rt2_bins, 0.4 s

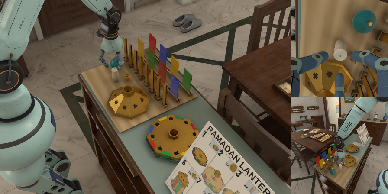R 425 77 116, -1 0 -100, 96 -28 0, 46, tips 0 -31 147, 27 15 147, -27 15 147. Base. Camera 29 -915 1052, 33 59 -74, 87 -50 -1

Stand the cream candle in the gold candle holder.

0 128 129 117 127 128 128 173 128 128 128 128 128 128 128 128 128 128 128 128
